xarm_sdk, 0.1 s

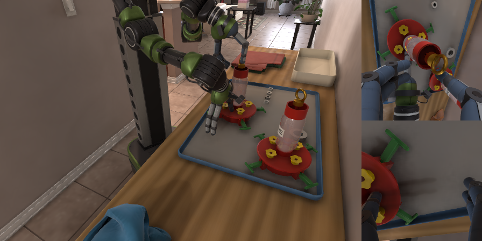R 651 -57 50, -1 10 -100, 28 -95 -10, 126, tips 0 -75 145, 12 74 147, -12 74 147. L 606 26 236, 32 19 -93, 80 47 37, 39, tips 0 30 146, 12 -26 146, -12 -26 146. Base. Camera 1126 -529 510, -70 43 -57, 55 83 -5
right.set_servo_cartesian([650.7, -56.7, 49.7, -174.5, -1.0, 16.4])
right.set_gripper_position(850)
right.move_thumb(0.0, -75.1, 145.5)
right.move_index(11.5, 73.7, 146.7)
right.move_middle(-11.5, 73.7, 146.7)
left.set_servo_cartesian([606.4, 25.5, 235.7, 158.4, 0.0, 120.6])
left.set_gripper_position(263)
left.move_thumb(0.0, 30.1, 146.2)
left.move_index(11.5, -26.3, 146.4)
left.move_middle(-11.5, -25.7, 146.3)
base.move(0.0, 0.0, 0.0)

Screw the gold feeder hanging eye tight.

right.set_servo_cartesian([648.0, -58.0, 29.9, -179.8, -0.1, 15.6])
right.set_gripper_position(788)
right.move_thumb(0.0, -57.6, 151.3)
right.move_index(11.5, 73.6, 146.8)
right.move_middle(-11.5, 73.6, 146.8)
left.set_servo_cartesian([624.5, 30.4, 233.2, 165.8, 0.3, 132.2])
left.set_gripper_position(254)
left.move_thumb(0.0, 27.8, 145.6)
left.move_index(11.5, -26.2, 146.5)
left.move_middle(-11.5, -25.4, 146.2)
